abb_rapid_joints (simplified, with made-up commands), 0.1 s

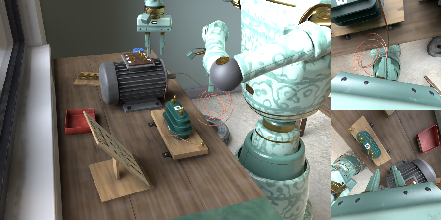R joints 123 24 -109 96 140 -95 25, 490 -91 298, 0 2 -100, 94 -35 -1, 34. L joints 80 2 -91 116 113 -119 -51, 284 -54 145, 0 0 -100, -42 -91 0, 1. Torso joints 293. Base. Camera 789 1015 716, -25 -83 -49, -96 29 0
T_ROB_R: MoveAbsJ [123.4,24.3,-108.6,96.2,140.3,-94.9,25.3], v10, fine, tool0;
T_ROB_R: g_MoveTo 34.0;
T_ROB_L: MoveAbsJ [80.0,1.5,-91.2,115.6,112.6,-119.0,-51.2], v10, fine, tool0;
T_ROB_L: g_MoveTo 1.0;
Set_torso [293.1];
Set_base [0.0,0.0,0.0];

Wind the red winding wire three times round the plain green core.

T_ROB_R: MoveAbsJ [123.2,17.8,-109.6,94.1,140.0,-91.4,33.7], v300, fine, tool0;
T_ROB_L: MoveAbsJ [78.8,1.1,-91.3,115.2,111.8,-119.6,-54.0], v50, fine, tool0;
T_ROB_L: g_MoveTo 0.1;
Set_base [0.1,-0.1,0.0];
